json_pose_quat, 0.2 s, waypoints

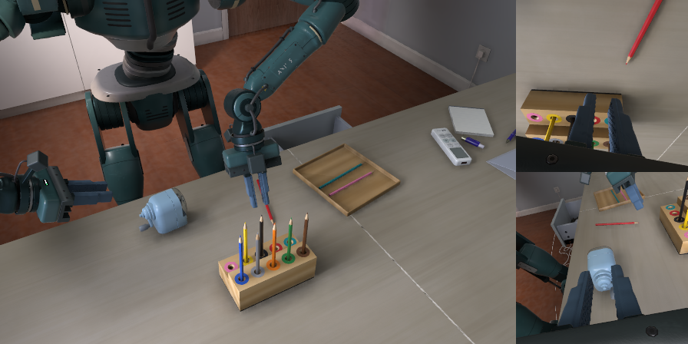R 427 -191 173, -15 90 -42, 99 16 -1, 22. L 496 109 95, 37 2 -93, 10 99 6, 16. Base. Camera 1124 -171 762, -70 31 -65, 40 92 0
{"right": {"position": [0.427, -0.191, 0.173], "rotation": [0.413, -0.550, -0.639, -0.345], "gripper": 0.022}, "left": {"position": [0.496, 0.109, 0.095], "rotation": [0.189, 0.054, 0.980, 0.018], "gripper": 0.016}, "base": [0.000, 0.000, 0.000]}

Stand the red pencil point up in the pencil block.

{"right": {"position": [0.427, -0.191, 0.172], "rotation": [0.413, -0.550, -0.638, -0.345]}, "left": {"position": [0.482, 0.122, 0.097], "rotation": [0.110, 0.061, 0.992, 0.021]}}
